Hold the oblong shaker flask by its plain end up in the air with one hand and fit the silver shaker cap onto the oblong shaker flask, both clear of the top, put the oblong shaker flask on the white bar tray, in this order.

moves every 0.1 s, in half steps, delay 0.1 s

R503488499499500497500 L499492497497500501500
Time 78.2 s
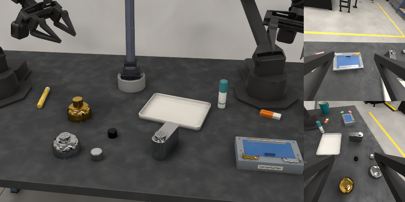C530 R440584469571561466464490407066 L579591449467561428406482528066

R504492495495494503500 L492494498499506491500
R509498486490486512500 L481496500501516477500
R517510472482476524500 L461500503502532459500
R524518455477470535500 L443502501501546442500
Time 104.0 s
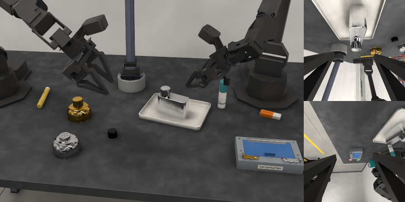C530 R472602434565576494508502600060 L525621473434567534454499411066

hold
hold
hold
hold
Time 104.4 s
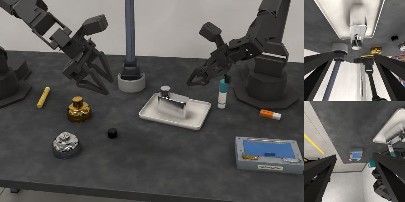C530 R472602434565576494508502600060 L525620473434568534454499411066

hold
hold
hold
L496482492
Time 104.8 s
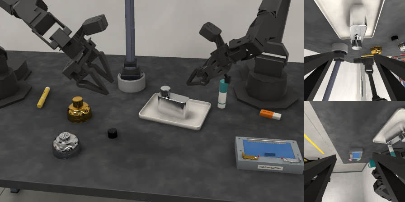C530 R472602434565576494508502600060 L525620473434568534454499411066

done
